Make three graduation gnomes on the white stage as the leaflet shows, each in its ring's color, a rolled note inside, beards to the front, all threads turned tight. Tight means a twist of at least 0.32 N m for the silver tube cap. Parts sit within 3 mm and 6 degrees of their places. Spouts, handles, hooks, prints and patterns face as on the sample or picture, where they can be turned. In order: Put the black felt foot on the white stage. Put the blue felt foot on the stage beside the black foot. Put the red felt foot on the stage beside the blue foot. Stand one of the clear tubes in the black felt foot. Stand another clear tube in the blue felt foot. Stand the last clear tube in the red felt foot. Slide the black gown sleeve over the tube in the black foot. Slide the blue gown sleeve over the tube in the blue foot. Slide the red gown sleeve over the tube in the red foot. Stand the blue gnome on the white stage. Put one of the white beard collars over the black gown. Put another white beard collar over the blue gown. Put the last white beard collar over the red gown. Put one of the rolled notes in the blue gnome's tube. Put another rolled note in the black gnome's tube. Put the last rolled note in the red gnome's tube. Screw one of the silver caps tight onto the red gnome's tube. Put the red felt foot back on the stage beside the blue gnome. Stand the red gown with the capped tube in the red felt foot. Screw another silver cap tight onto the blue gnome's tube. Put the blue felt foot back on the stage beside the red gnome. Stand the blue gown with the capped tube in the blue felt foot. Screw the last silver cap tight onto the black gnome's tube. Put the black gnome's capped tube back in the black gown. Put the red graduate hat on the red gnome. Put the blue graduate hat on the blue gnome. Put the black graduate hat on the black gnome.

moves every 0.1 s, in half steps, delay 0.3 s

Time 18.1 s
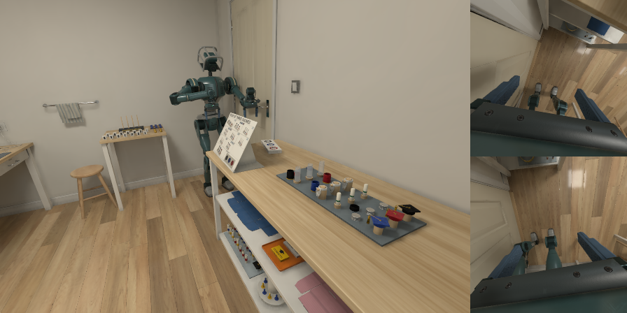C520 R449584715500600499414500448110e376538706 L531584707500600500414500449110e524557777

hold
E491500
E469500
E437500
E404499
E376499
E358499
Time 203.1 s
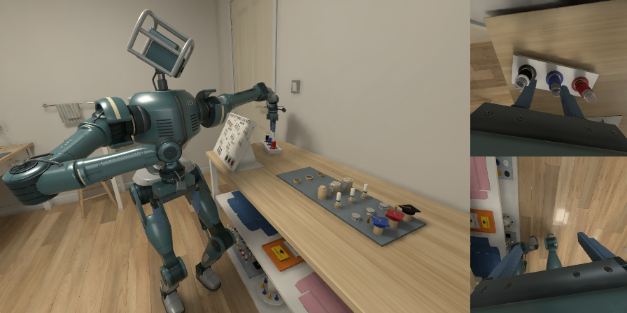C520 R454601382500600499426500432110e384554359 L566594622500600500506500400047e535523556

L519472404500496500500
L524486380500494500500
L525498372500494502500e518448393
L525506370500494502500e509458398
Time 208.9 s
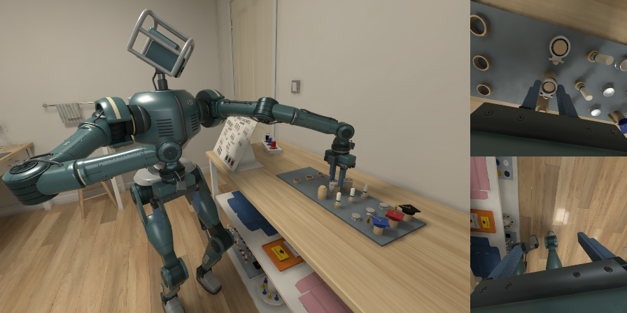C520 R454601382500600499426500432110e383554359 L600608445500600500539500408032e530534459

L482452578500502500500
L474470603500504500500
L472482617500506500500e491450509
L472490621502506500500e500454518
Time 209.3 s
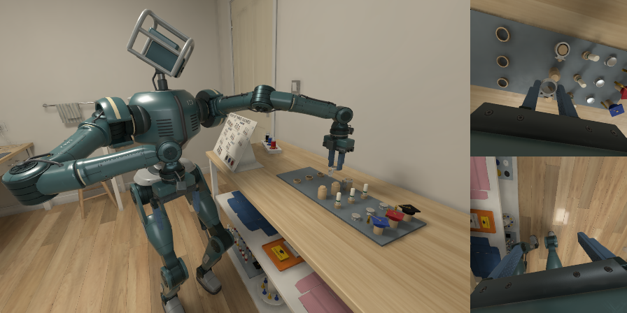C520 R454601382500600499426500432110e384554359 L599594452500600500538500408032e527523458

L472494623502506502500e507462525
L470496623502508502500e512466530
L470496623500508500500e517466539
L472496623500508500500e521470543
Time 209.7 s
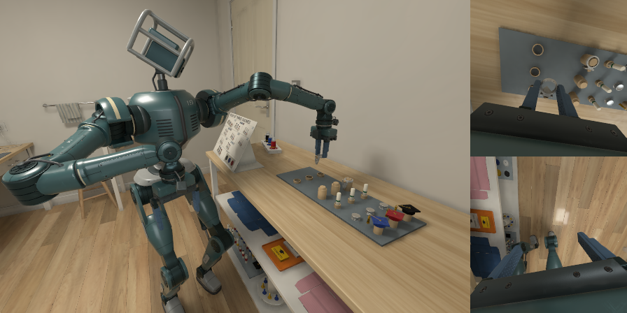C520 R454601382500600499426500432110e384554359 L593590476500600499534499406032e524512459

L472496623502508500500e524474550
L472494623502508500500e527476556
L470494621500508500500e526478560
L472494621500508500500e528480566
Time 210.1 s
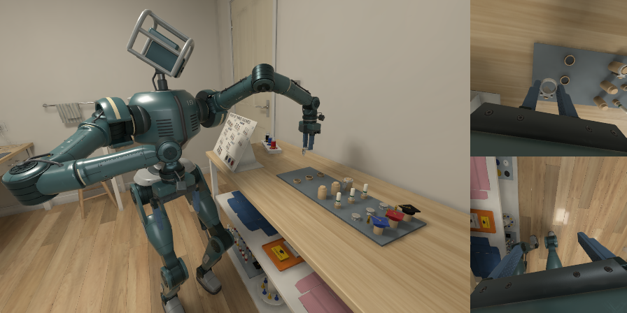C520 R454601382500600499426500432110e384554359 L587589503500600499529499404032e528505467

L472496621502508500500e527484572
L472496621502510500500e526488578
L470496623500510500500e523492582
L472496623500508502500e523498586
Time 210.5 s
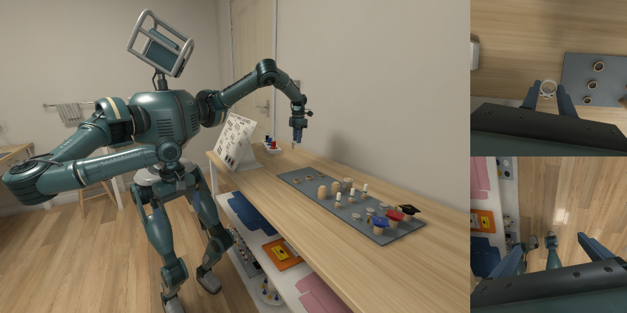C520 R454601382500600499426500432110e384554359 L581588529500600499523499403032e533500480

L472496623501508504500e520504589
L472494621501508508500
L472494621499508510500
L472496623498506512500
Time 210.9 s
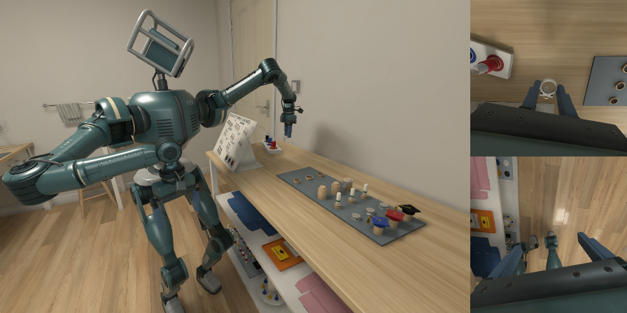C520 R454601382500600499426500432110e383554359 L575587556499600499517499401032e539498498

L472496623500506514500e507538600
L472496621500506516500e500544605
L472496619498506516500e494554606
L475500614498506516500e486562605
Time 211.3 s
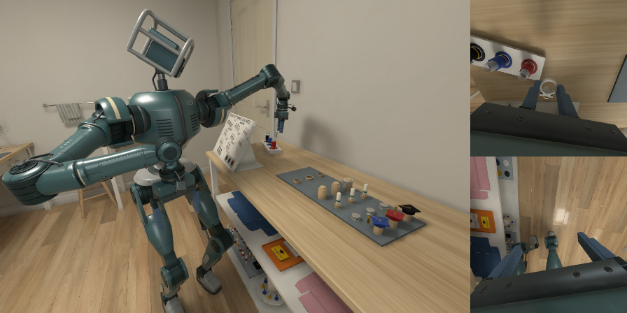C520 R454601382500600499426500432110e383554359 L569586582491600498511500401032e542503518

L479506600500504516500e477566600
L485516571500502514500
L490528543501500510500
L497534522501500508500
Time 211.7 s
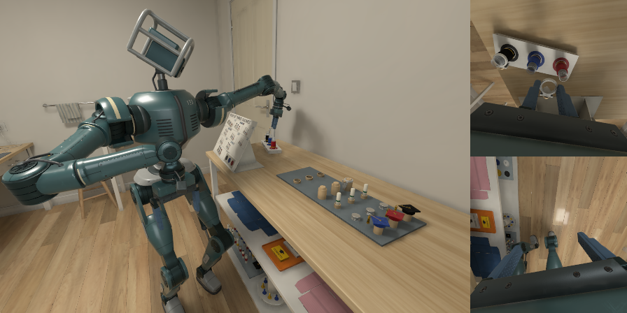C520 R454601382500600499426500432110e383554359 L563585607478598497507499400032e541514541

L501534506
L502520500
L500506500500500500500
L500500500
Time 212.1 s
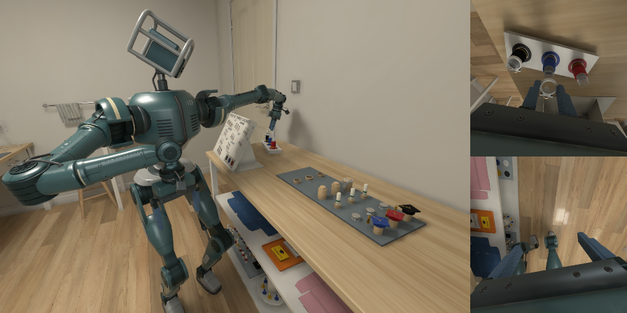C520 R454601382500600499426500432110e383554359 L561591615470595498507500400032e537526555

hold
hold
hold
hold
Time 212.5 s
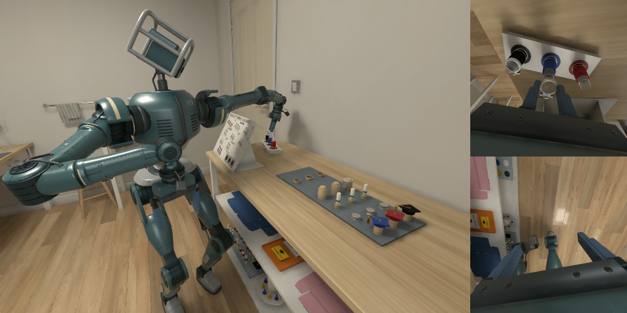C520 R454601382500600499426500432110e384554359 L561593615470595498507500400032e536527556

hold
L500502498
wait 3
L500510502
L500518502
L500520502
L500516500
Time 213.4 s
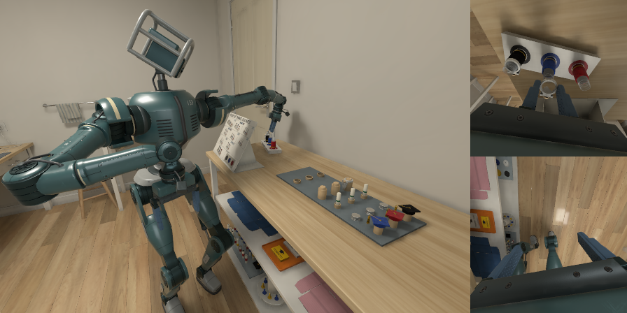C520 R454601382500600499426500432110e384554359 L561593615470595498507500400032e536527555

L498512500
L498512500
L498512500
L500512500
